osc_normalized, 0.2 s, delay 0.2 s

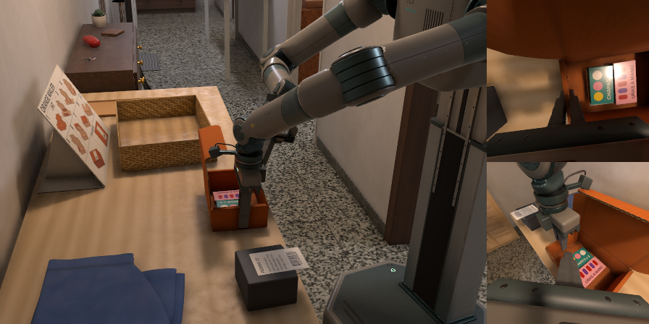R 575 -51 111, 60 49 -63, 55 -83 -12, 0. L 640 29 25, 7 -2 -100, -22 -97 0, 9. Base. Camera 1075 1109 788, -33 -83 -45, -93 37 0

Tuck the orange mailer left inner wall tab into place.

[0.041, 0.129, -0.076, 0.007, -0.011, -0.026, 1.00, 0.001, 0.002, 0.000, 0.000, 0.000, 0.000, 0.90, 0.000, 0.000, 0.000]
